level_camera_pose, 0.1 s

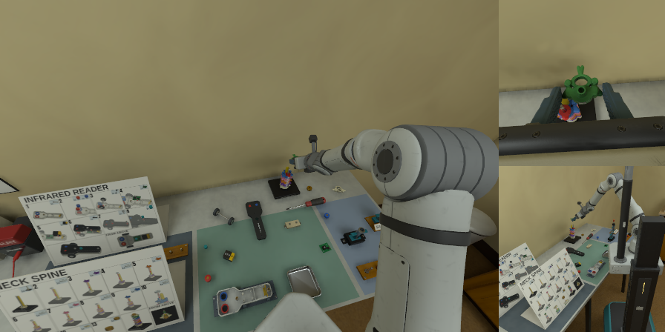R 222 582 596, -15 67 73, 97 -2 22, 57. Base. Head 50 46. Camera 796, 0 72 69, 100 0 0
R556646399485567573597498522057 B500500500 E500500

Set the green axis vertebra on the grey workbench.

R567652403486567573598498520053
